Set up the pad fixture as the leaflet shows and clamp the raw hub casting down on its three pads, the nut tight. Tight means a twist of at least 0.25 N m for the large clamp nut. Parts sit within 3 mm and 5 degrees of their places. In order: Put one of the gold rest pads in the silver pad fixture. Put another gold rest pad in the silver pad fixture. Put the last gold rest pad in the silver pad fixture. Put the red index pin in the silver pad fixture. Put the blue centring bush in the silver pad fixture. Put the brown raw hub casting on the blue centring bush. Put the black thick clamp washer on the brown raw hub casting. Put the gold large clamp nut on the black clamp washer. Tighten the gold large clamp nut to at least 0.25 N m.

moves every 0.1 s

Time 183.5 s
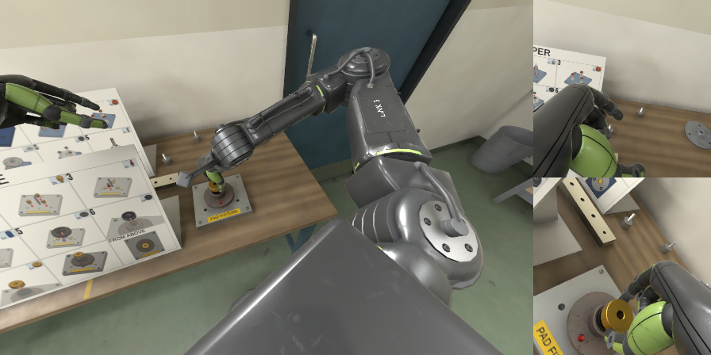C551 R462606331500600499435501576020t516523624i515572625m507545562r490542556l478542551e545539346 L419547325557568546563500422040t515491624i515415625m506457574r490460566l478461559e378549222 E461551

R500499499501550500500
R500499499501550499500
R500498499501539499500t501512497r499501499e458502494
R500498499501519499500
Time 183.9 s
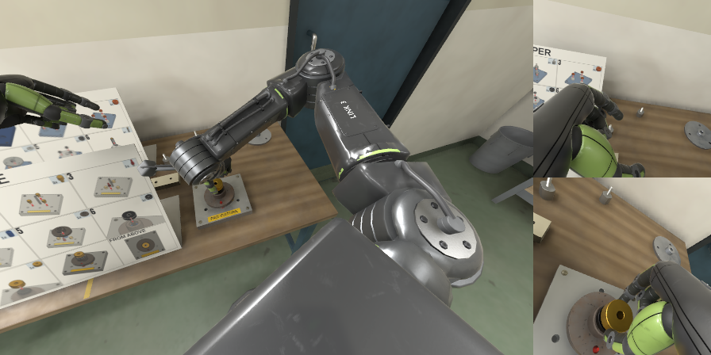C551 R462606331500600500497500600020t516523624i515571625m507545562r490542556l478542551e526540345 L419547325557568546563500422040t515491624i515415625m506457574r490460566l478461559e378549222 E461551

hold
hold
hold
hold
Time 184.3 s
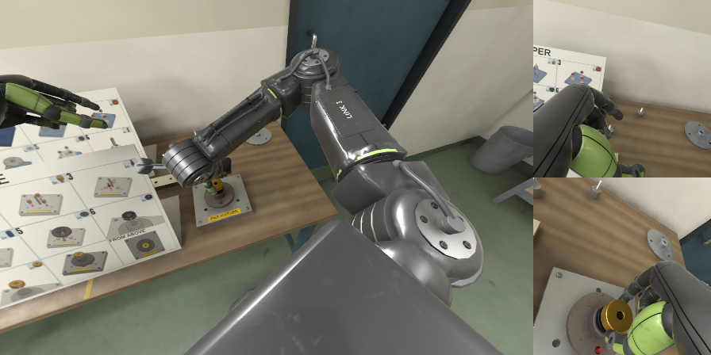C551 R462606331500600500501500600020t515523624i515571625m507545562r490543556l478542551e524539345 L419547325557568546563500422040t515491624i515415625m506457574r490460566l478461559e378549222 E461551

hold
R501497500
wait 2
R501498499500498501500t502510498i501490498
R501498499500493501500t500503500i500497500
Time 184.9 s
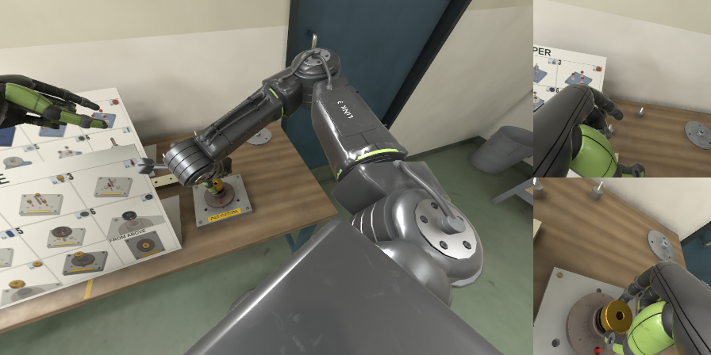C551 R463606331500600500500500600021t515522624i515571625m507545562r490543556l478542551e525539345 L419547325557568546563500422040t515491624i515415625m506457574r490460566l478461559e378549222 E461551

R501498499500476500500t500499500i500501500
R501498499500458500500t499497500i500503500e540497504
R501499499500451500500t499495500i500505500
R502499498500449500500
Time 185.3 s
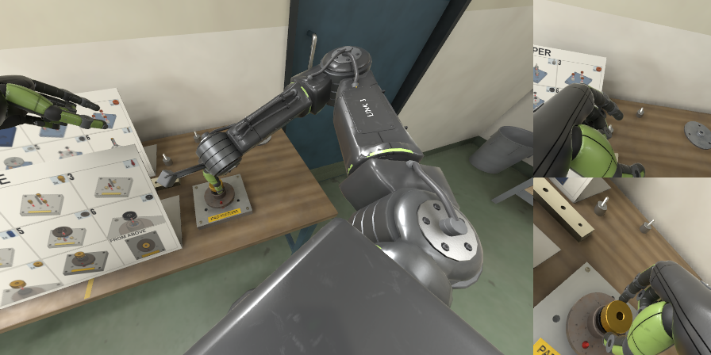C551 R462606331501600500442500581027t515518624i515576625m507545562r490543556l478542551e539539346 L419547325557568546563500422040t515491624i515415625m506457574r490460566l478461559e378549222 E461551

R501499498500450501500t500497500m500499503r500498502l500499502e549504497
R501499499499451501500m500499506r500499504l501498503e540497494
R501499499499457500500m500500507r501497505l501498506
R500498499499464501500m500500506r500499506l501499503e517496496
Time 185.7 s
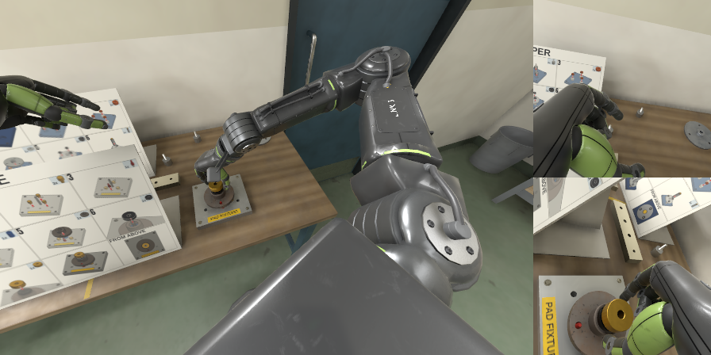C551 R462606331501600500404501526029t515516624i515577625m507544569r490540560l478540555e556539344 L419547325557568546563500422040t515491624i515415625m506457574r490460566l478461559e377549222 E461551

R500499499499467501500m499500506
R500499500500468501500r500500504l500500502
R500499500500468501500r500500502
R500499500500468501500m500500501r500500502
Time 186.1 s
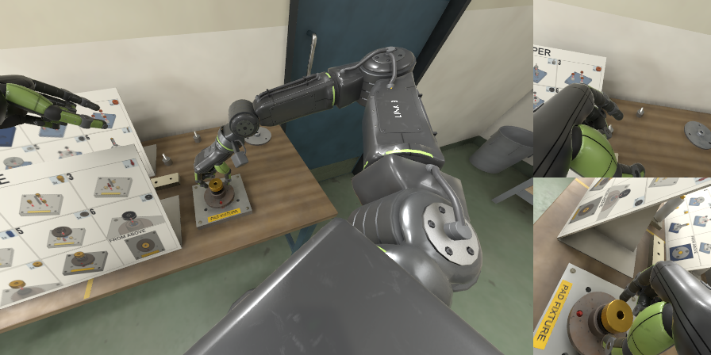C551 R462606331500600500402500478029t515516624i515577626m506544573r490540565l478540558e558539344 L419547325557568546563500422040t515491624i515415625m506457574r490460566l478461559e378549222 E461551

R500499499500464500500l500500502e490530506
R500499499500458500500r500500501
R501500499500454500500
R500499499500451501500l501500501
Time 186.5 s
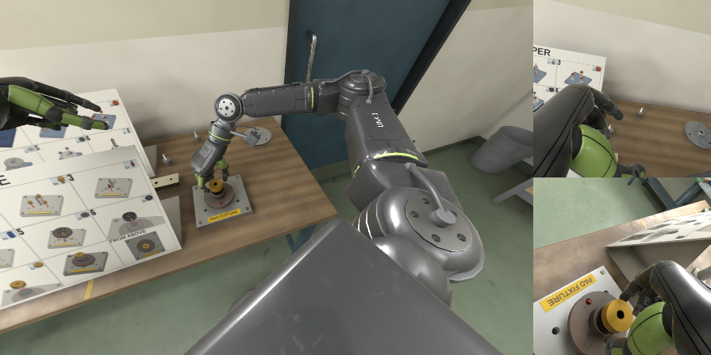C551 R462606331500600500434500425029t515516624i515577626m506544574r490540566l478539559e551549346 L419547325557568546563500422040t515491624i515415625m506457574r490460566l478461559e378550222 E461551

R500499498500449500500
R500499498500448500500
R500499499501449500500e451503498
R500500499501449500500e451495495 Le500501500
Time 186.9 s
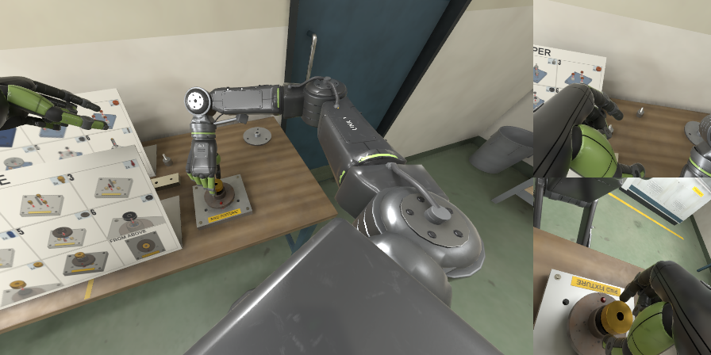C551 R462606331499600499506500400029t515516624i515577626m506544574r490540566l479539560e533553347 L419547325557568546563500422040t515491624i515415625m506457574r490460566l478461559e378549222 E461551

R500499500501458499500
R501499500501478499500
hold
R502499500
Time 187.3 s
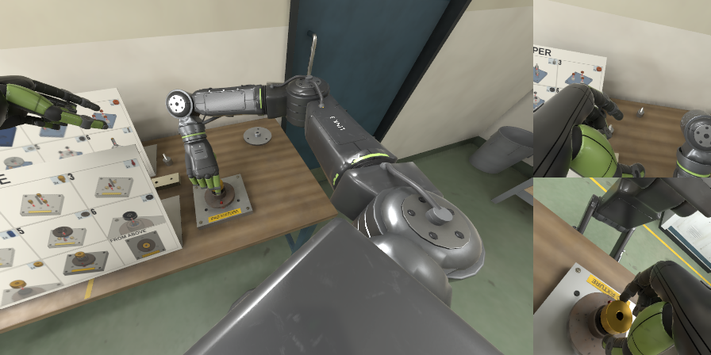C551 R463606331500600500534500406029t515516624i515577626m506544574r490540566l479539560e523552345 L419547325557568546563500422040t515491624i515415625m506457574r490460566l478461559e378549222 E461551

hold
hold
hold
R500500499
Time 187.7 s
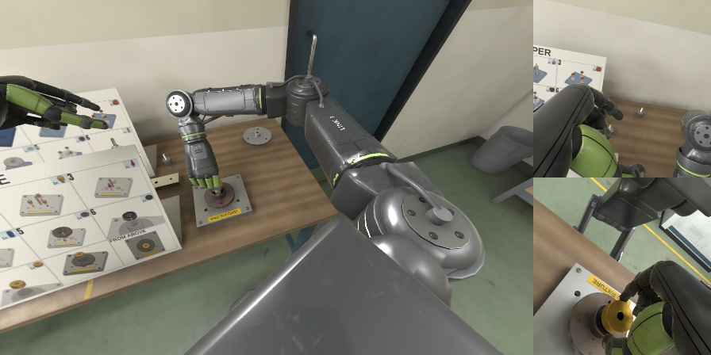C551 R462606331500600500534500406029t515516624i515577626m506544574r490540566l479539560e523552345 L419547325557568546563500422040t515491624i515415625m506457574r490460566l478461559e378549222 E461551

hold
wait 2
R501500499500501500500t500505500i500494500
R501500499500503500500
R501499499500504500500i500494500
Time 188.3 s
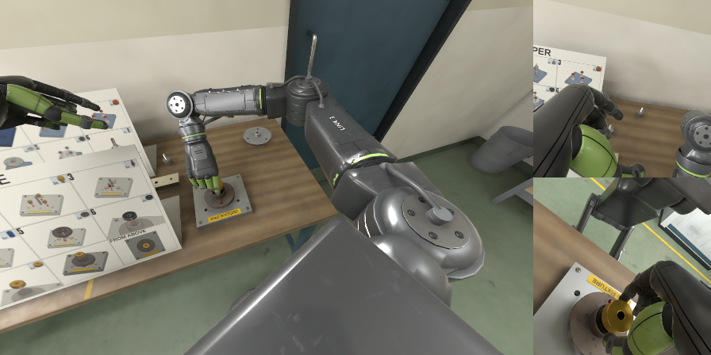C551 R462606331500600500533500405026t515518624i515575626m506544574r490540566l479539560e523552345 L419547325557568546563500422040t515491624i515415625m506457574r490460566l478461559e378549222 E461551

R501499499500504500500t500504500i500499500
R501499499500505500500t500500501
R501499499500509500500t500504500i501493499l500500499e506497501 Le500501500
R501499499501525500500t501509498i502487497m500500497r500500497l500500497
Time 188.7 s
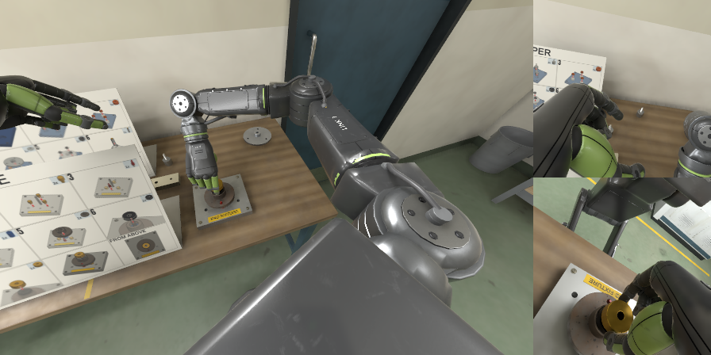C551 R462606331500600500523500403023t515520625i515573626m506544574r490540566l479539560e525551346 L419547325557568546563500422040t515491624i515415625m506457574r490460566l478461559e378549222 E461551

R501499499501541500500t501514496i502484496
R501499499500548501500m500500497r500500497e543499504
R501498500500550501500t502514497i501486497m500500497r500500497l501501498
R501498500500551501500m500500497l501501498e544493498
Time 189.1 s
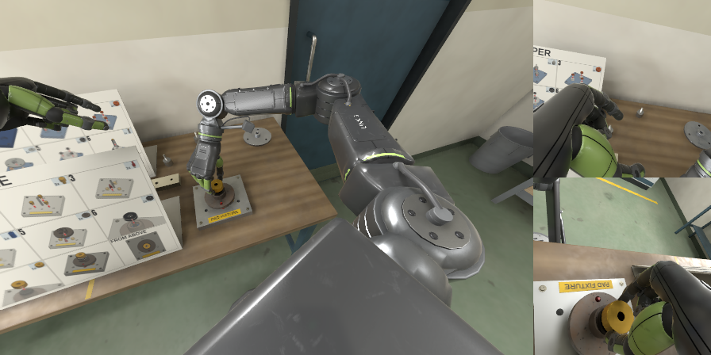C551 R462607331501600501466501406020t514522624i516570625m506544571r490540563l479540557e542551347 L419547325557568546563500422040t515491624i515415625m506457574r490460566l478461559e378549221 E461551

R501498499500550501500m500500497r500500497l501501498
R501498499500546501500i501485497m500500497r500500497l500500498
R501498499500541501500e523480494
R501498499500538501500t504513498m500500497r500501497l500500498
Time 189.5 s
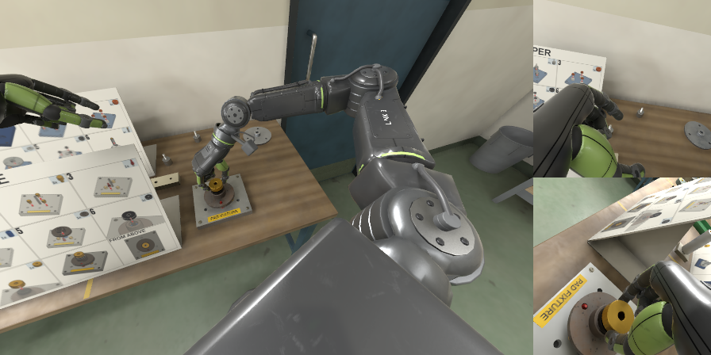C551 R462606331500600500410500457020t514522624i515571625m506544566r490540559l479540554e556544345 L419546325557568546563500422040t515491624i515415625m506457574r490460566l478461559e378549222 E461551

R501498499500535500500
R501498498500533500500
R501499498501533500500m500501498r500501499l500501498e497487499
R501499498501533499500
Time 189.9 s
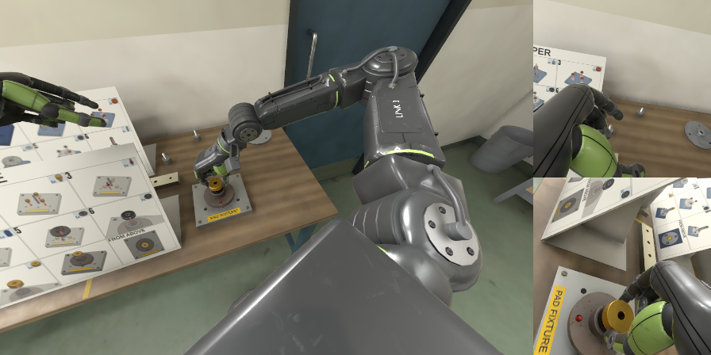C551 R462606331500600500400500507020t515523624i514571626m506544564r490541557l479541552e559538344 L419546325557568546563500422040t515491624i515415625m506457574r490460566l478461559e378548222 E461551

R501498498500534500500
R501499498500538500500t502512497r499501499
R501499498501544500500
R501498499501549499500e456496505
